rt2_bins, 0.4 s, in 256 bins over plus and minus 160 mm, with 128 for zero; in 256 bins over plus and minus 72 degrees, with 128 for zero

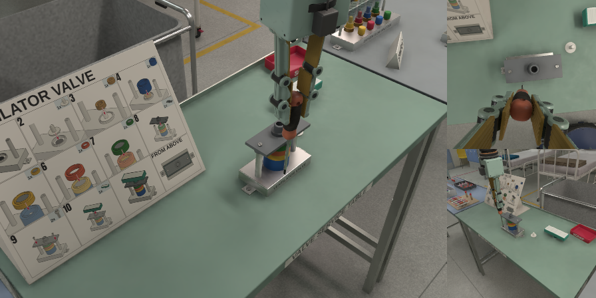R 787 471 221, 0 0 -100, -25 -97 0, 31. Camera 379 1066 736, 53 -54 -66, -71 -70 0

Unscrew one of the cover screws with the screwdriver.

0 128 129 153 128 128 70 255
